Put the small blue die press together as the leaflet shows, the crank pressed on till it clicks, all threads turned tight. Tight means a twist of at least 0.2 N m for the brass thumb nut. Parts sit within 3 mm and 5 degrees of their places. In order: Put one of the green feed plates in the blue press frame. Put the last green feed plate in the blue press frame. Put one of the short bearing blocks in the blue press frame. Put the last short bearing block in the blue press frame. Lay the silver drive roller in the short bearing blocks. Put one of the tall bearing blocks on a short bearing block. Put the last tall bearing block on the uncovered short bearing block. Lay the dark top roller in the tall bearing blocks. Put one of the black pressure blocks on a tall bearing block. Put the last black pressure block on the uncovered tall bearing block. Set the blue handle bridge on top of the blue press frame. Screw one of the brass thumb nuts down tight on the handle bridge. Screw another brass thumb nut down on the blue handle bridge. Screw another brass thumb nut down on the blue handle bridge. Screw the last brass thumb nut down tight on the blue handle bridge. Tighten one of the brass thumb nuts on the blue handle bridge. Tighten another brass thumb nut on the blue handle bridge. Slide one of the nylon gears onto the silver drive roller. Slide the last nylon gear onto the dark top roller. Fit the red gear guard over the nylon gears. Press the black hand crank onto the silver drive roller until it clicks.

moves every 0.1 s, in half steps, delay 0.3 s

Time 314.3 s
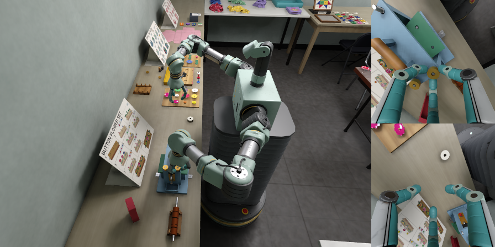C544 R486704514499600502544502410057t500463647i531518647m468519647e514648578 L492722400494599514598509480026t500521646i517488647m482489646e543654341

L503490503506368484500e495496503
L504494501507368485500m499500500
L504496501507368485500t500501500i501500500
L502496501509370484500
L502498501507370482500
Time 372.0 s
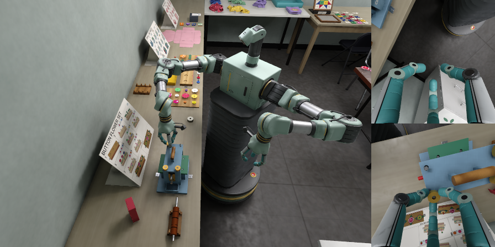C544 R479721439507599485427495432023t500482647i518510647m483510647e473656518 L577704400491600504545501589036t500526647i522487646m477487647e653648396

R499496504500508500500
R500498503507548495500i491496496
R500498503512592492500
R500498503515624489500
R500498503515636489500
R500498503513638488500t500507497i490497496m508495496e507512485
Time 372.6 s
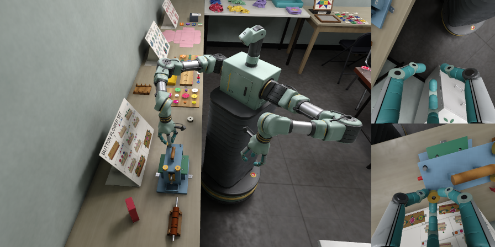C544 R479722438506599486417498444021t500482647i517509647m484510646e474655517 L577704400491600504545501589036t500526647i522487646m477487647e653648396

R502498504510640488500t500509496i488497495
R500498506508640488500t500510496i488496495m510494495
R500498506505640488500
R500498506505638488500i488497496
R500498506505638488500
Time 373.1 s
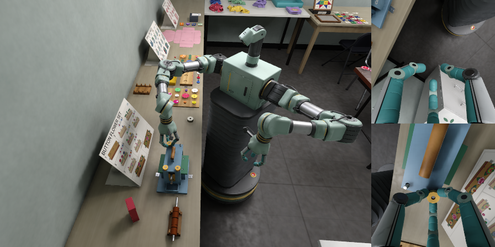C544 R479722438504600491410507544021t500482647i517508646m484509646e475657514 L577704400491600504545501589036t500526647i522487646m477487647e653648396

R500498506506640487500
R503498505506640487500
R503498505505640488500e498524499
R503498505505638488500
R503498505503638487500t500510495i490498496
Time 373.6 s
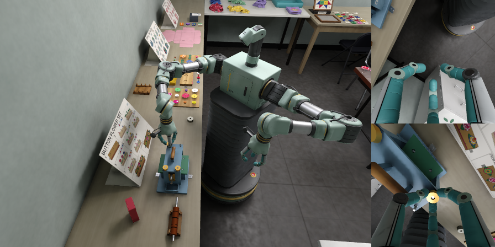C544 R479722438504600491496509600020t500482647i516508646m483509646e474659514 L577705400491600504545501589036t500526647i522487646m477487647e653648396

R502498504503638487500
R502498504505640485500
R503498503506640487500i492497498m512493494
R503498503505640488500
R503498503505638488500
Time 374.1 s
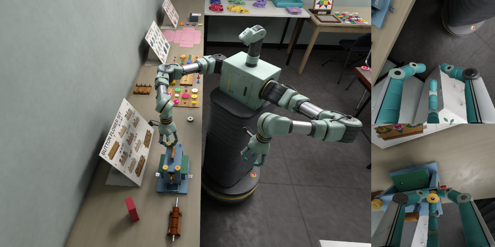C544 R479722438503600491586502551020t500482646i515509645m483509647e474663515 L577704400491600504545501589036t500526647i522487646m477487647e653648396

R503498503505638488500
R503498503503638487500
R503498503505640488500i491496496m513493493
R500498503505640488500
R500498503505640488500e502532491
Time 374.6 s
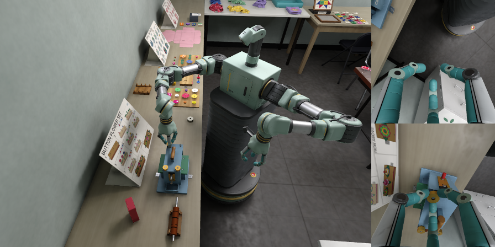C544 R479722439504600492586493449020t500483646i515509646m483509647e474667514 L577704400491600504545501589036t500526647i522487646m477487647e653648396

R500498503504630490500
R500498503502592491500
R500498503501546496500
Rt500507497i492496496m510493494
Rt500505498i493498497m508494495
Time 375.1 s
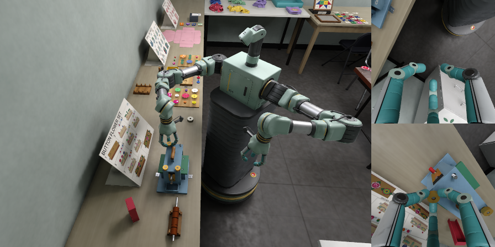C544 R479722439504600492507491401020t500483646i516509647m483510647e474672514 L577705400491600504545501589036t500526647i522487646m477487647e653648396

hold
Rt500504498i495498498m507495496
Rt500502499i498499499m503498499
Rt500499500i501500500m499500500
Rt500498500i502501500m498501500
Rt500497500i503502500m497502500
Rt500496500i503502500m497502500
Rm498501500
Rt500497500
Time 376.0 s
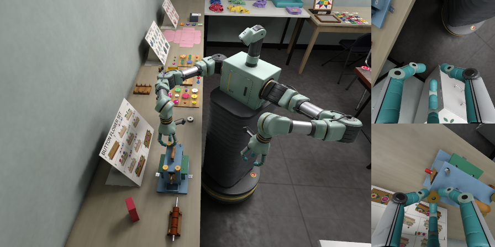C544 R479722439504600492487492401025t500480646i518510647m481511646e474673513 L577704400491600504545501589036t500526647i522487646m477487647e653648396

Ri501501500m499500500
hold
R500496503499492502500
R500492503495452503500
R499490504489408506500
R500488506488376511500t500499501
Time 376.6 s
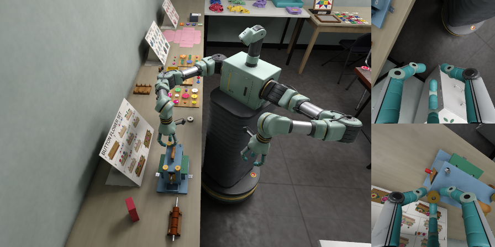C544 R479722439504600492488492401032t500476646i521512647m479512647e474673514 L577704400491600504545501589036t500526647i522487646m477487647e653648396

R500486506488364514500
R502488504491362516500
R500494503491362516500
R502496501493362518500
R500498503494362516500
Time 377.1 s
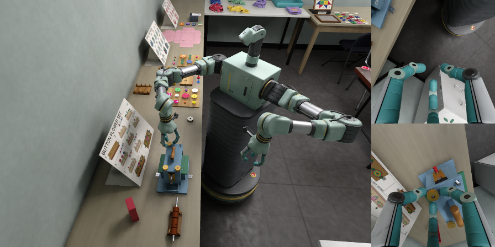C544 R479720439505599488568488428033t500475647i521512647m479512647e472669516 L577704400491600504545501589036t500526647i522487646m477487647e653648396

R500496503493362518500
R499498504493362515500
R500496503491362516500
R500498503491362516500
R502498504491362516500
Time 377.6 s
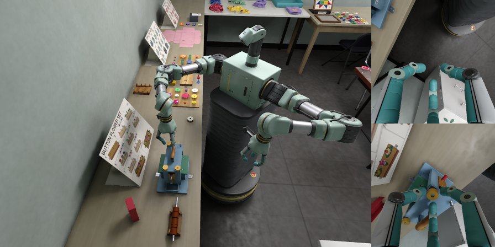C544 R479720438505599488597498526033t500475647i521512647m479512647e473663516 L577705400491600504545501589036t500526647i522487646m477487647e653648396

R500498503493362518500
R499498504493362518500
R500496503491362516500
R502496504493362515500
R502498504491360516500
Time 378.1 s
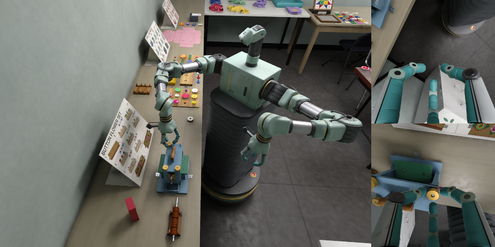C544 R479720438505599488524510597033t500475647i521512647m479512647e473659516 L577704400491600504545501589036t500526647i522487646m477487647e653648396

R500498503493360518500
R500498503493362518500
R500496503493362518500e504498493
R502498504493362515500
R502500504493362515500
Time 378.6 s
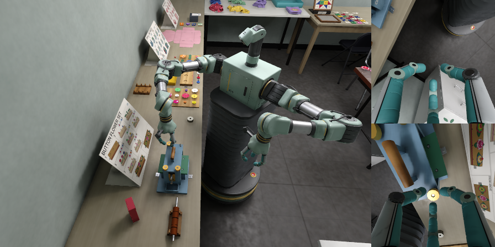C544 R479720439505599488426512566033t500475647i521512647m479512647e474656516 L577704400491600504545501589036t500526647i522487646m477487647e653648396

R499504504491362516500
R500506503488362516500
R499508504485370514500
R500504506489408509500
R500502506493454505500
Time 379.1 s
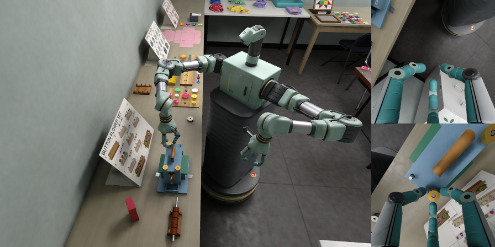C544 R479721439506599488403503477033t500475647i521512647m479512647e474656516 L577704400491600504545501589036t500526647i522487646m477487647e653648396

hold
hold
hold
Rt500505500i496498500m504498500
Rt500506500i495497500
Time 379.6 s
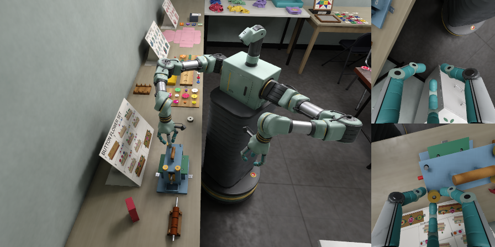C544 R479722439507599485427495432033t500475647i521512647m479512647e473656518 L577705400491600504545501589036t500526647i522487646m477487647e653648396

Rt500506500m504498500
Rt500506500i495497500m504498500
Rt500502499i500500499m504498500
R500498503t500501499i500500499m504497500
Rt500505498i494496497m504498498
Rt500509497i489494496m507496496
Ri489494496
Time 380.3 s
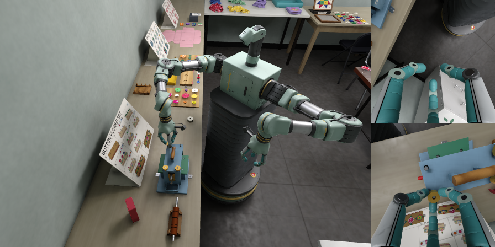C544 R479722439507599485426495432024t500481647i519511647m484510647e473656518 L577704400491600504545501589036t500526647i522487646m477487647e653648396

Rm507496496
R500498503501508498500
R500498503507548495500
R500498503512592492500
R502498501515624489500
R502498501515634489500
R500498503512638489500
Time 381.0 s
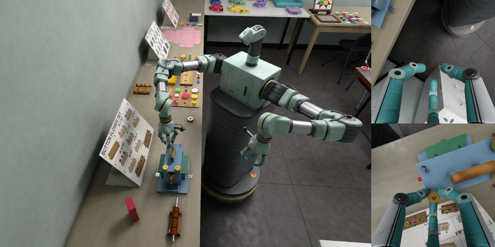C544 R479722439506599487412499452021t500482647i517509647m484510646e474656517 L577704400491600504545501589036t500526647i522487646m477487647e653648396

R500498503510638488500t500509496i489496496m508494496
R499498504506640487500t500510495i488496495m509493495
R499498504505640488500t500511495i487496495m510493495
R500498506505640488500e498520496
R500498506506638487500i488497496
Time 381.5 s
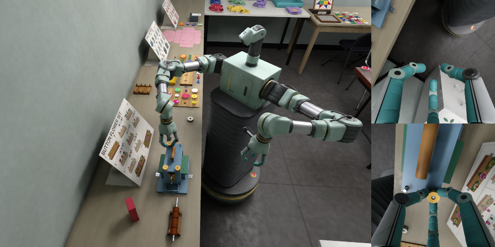C544 R479722438504600491415508553021t500482647i517508646m484510646e475657514 L577705400491600504545501589036t500526647i522487646m477487647e653648396

R500498506506638487500
R500498506506638487500
R502498507505640488500
R503498505505640488500
R503498505505640488500i490497497m512493494
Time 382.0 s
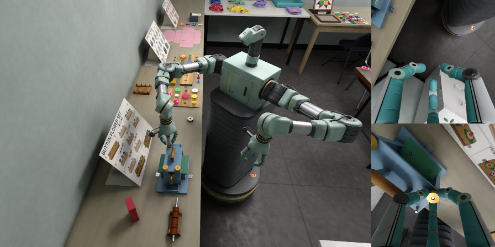C544 R479722438504600491506508599020t500482647i516508646m483509647e474660514 L577705400491600504545500589036t500526647i522487646m477487647e653648396

R503498505505638485500
R505498504505638485500
R503498503503638487500e500530494
R503498503505640488500i491497496m513492492
R503498503505640488500
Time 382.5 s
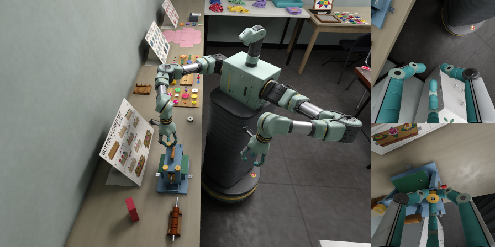C544 R479722438504600491586501552020t500482647i515508646m482509647e474662514 L577704400491600504545501589036t500526647i522487646m477487647e653648396

R503498503505638488500
R503498503505638488500
R502498501503638487500
R502498501503640487500
R502498501503640487500
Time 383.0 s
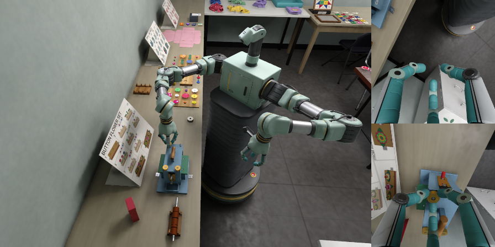C544 R479722439503600492580492441020t500483647i515509646m483509647e474668514 L577704400491600504545501589036t500526647i522487646m477487647e653648396

R502498501505632488500
R500498503504590493500
R500498503501546496500
hold
Rt500509496i491496496m511493494
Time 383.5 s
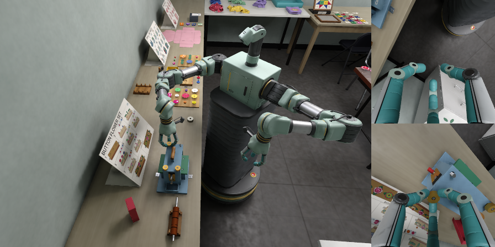C544 R479722439504600492494492401020t500483647i516509646m483509646e474673513 L577704400491600504545501589036t500526647i522487646m477487647e653648396

Rt500508497i493497497m510493495
Rt500505498i495498499m507495497
Rt500502499i498499499m502498499
Rt500499500i501500500m499500500
Rt500498500i501501500m498501500
R500500503t500497500i503502500m497501500
Rt500496500i503502500m497502500
Rt500494500i504502500
Rt500496500i502501500
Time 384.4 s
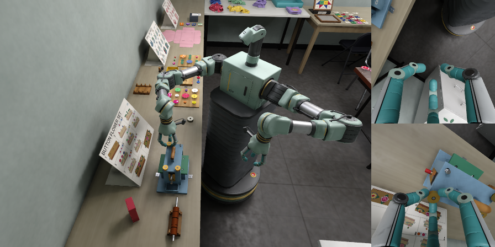C544 R479722439504600492488492401024t500481647i517510647m481511647e474673514 L577705400491600504545501589036t500526647i522487646m477487647e653648396

hold
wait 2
R500498503
R500498503499492502500
R500494503495452503500
R499490504489408506500
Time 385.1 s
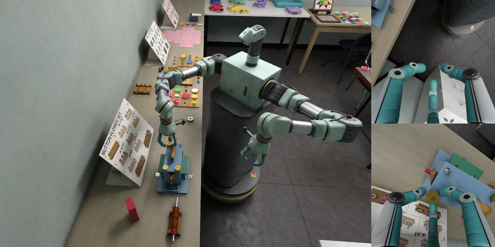C544 R479722439504600491488492401033t500475647i521512647m479512647e474674514 L577704400491600504545501589036t500526647i522487646m477487647e653648396

R499486504488376511500
R502486504488364514500
R502490504491362516500
R500494503493362518500
R500496503493362518500
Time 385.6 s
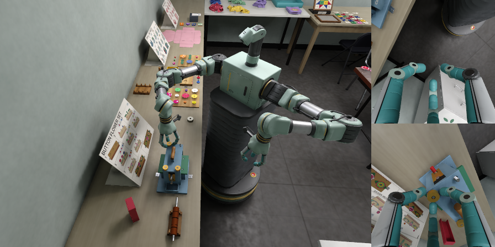C544 R479721439505599488551487415033t500475647i521512647m479512647e473670516 L577704400491600504545501589036t500526647i522487646m477487647e653648396

R500496503491362516500
R500496503493362515500
R499498504494362516500
R500498503493362518500e504492495
R500498503491360516500
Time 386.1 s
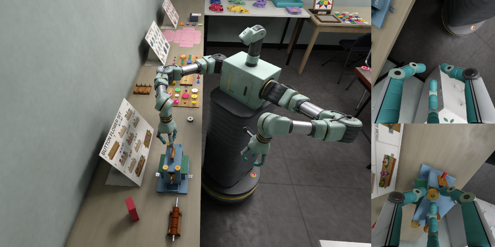C544 R479721439505599488600495505033t500475647i521512647m479512647e472665516 L577705400491600504545501589036t500526647i522487646m477487647e653648396

R502498504491360516500
R499496504491362516500
R500496503491362516500
R502498504493362518500
R502498504493362518500
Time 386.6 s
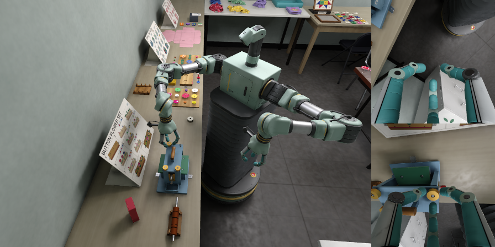C544 R479721438505599488543509590033t500475647i521512647m479512647e473661516 L577705400491600504545501589036t500526647i522487646m477487647e653648396

R500496503491362516500
R500498503493362515500
R500498503493362515500
R500498503493362518500
R500496503491362516500
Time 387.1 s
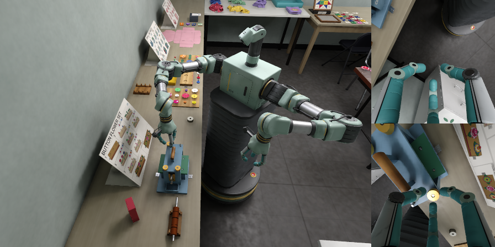C544 R479721438506599488442513580033t500475647i521512647m479512647e473658516 L577704400491600504545501589036t500526647i522487646m477487647e653648396

R502500504491360516500
R502504504491360516500
R500506506488362516500
R499506504487370515500
R499504504489410509500
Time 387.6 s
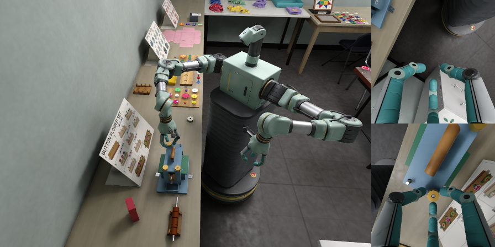C544 R479721439506599488401504486033t500475647i521512647m479512647e474656516 L577704400491600504545501589036t500526647i522487646m477487647e653648396

R500502503493454505500
hold
hold
hold
Rt500505500i496497500m504498500
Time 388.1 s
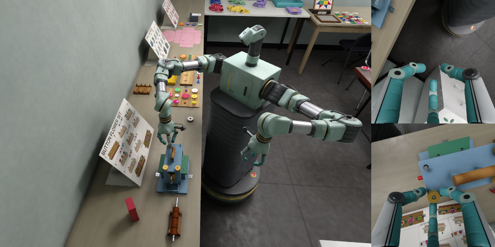C544 R479722439507599485427495432033t500475647i521512647m479512647e473656518 L577704400491600504545501589036t500526647i522487646m477487647e653648396

Rt500506500i495497500m505497500
R500496503t500506500i495497500
Rt500506500i494497500m505497500
Rt500501499i499499499m505497499
Rt500508496i489494494m510494495
Rt500516492i480489488m519489489
